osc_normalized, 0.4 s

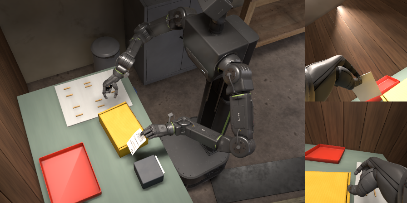R 540 -149 174, 19 50 -85, 93 -36 0, 18, tips 13 18 104, 13 61 105, 6 37 63, -8 34 56, -18 33 50. L 505 136 196, 79 -26 -55, -57 0 -82, 0, tips 13 -31 104, 14 -42 105, 5 -37 59, -8 -35 52, -18 -33 48. Base. Camera 866 814 1547, -30 -50 -82, -88 48 3

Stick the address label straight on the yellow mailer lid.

[0.000, 0.000, 0.000, 0.000, 0.000, 0.000, 0.55, 0.000, 0.000, 0.000, 0.000, 0.000, 0.000, 0.000, 0.000, 0.000, 0.000, 0.000, 0.000, 0.000, 0.000, 0.000, 0.130, -0.596, -0.003, 0.000, -0.003, 0.085, 1.00, 0.000, 0.000, 0.000, 0.000, 0.000, 0.000, 0.000, 0.000, 0.000, 0.000, 0.000, 0.000, 0.000, 0.000, 0.000, 0.000, 0.000, 0.000]
